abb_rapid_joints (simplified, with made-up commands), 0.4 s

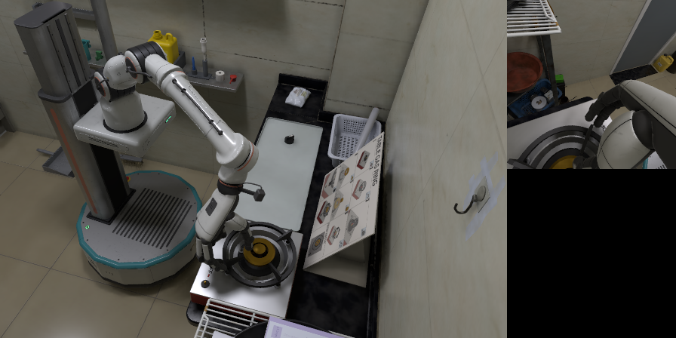R joints 29 48 56 -49 80 95, 701 -453 153, 39 0 -92, -63 -73 -27, 68, tips 22 22 176, 34 111 178, 9 111 178, -14 58 92, -31 57 82. Torso joints 479. Camera 913 -974 1060, -21 67 -71, 94 33 3
MoveAbsJ [29.4,48.1,56.0,-49.2,80.5,94.5], v10, fine, tool0;
g_MoveTo 67.6;
Set_thumb [21.6,21.7,176.1];
Set_index [34.0,110.5,177.8];
Set_middle [9.1,110.6,178.0];
Set_ring [-14.3,57.7,92.3];
Set_little [-31.0,56.6,82.1];
Set_torso [478.7];

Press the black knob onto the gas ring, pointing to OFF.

MoveAbsJ [29.4,47.4,53.6,-50.0,84.0,91.7], v80, fine, tool0;
g_MoveTo 67.3;
Set_thumb [21.4,22.1,175.9];
Set_index [33.9,111.4,177.8];
Set_middle [9.1,110.5,178.1];
Set_ring [-14.3,57.6,92.7];
Set_little [-30.0,55.4,84.3];
